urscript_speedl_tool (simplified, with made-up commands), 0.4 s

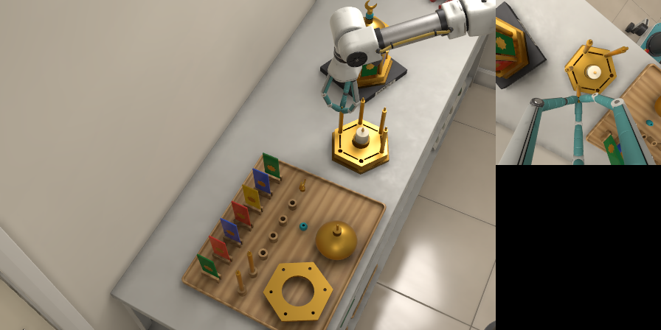R 152 1283 1027, 0 100 0, -41 -1 -91, 1, tips 0 -7 199, 7 4 199, -5 3 199. Base. Camera 2274, -7 83 55, 100 8 0

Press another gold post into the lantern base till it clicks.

speedl(in_tool([0.001, 0.002, 0.027, 0.00, 0.00, 0.00]), a=5)
rq_move(254)
set_thumb([0.000, 0.000, 0.000])
set_index([0.000, 0.000, 0.000])
set_middle([0.000, 0.000, 0.000])
set_base([0.000, 0.000, 0.000])
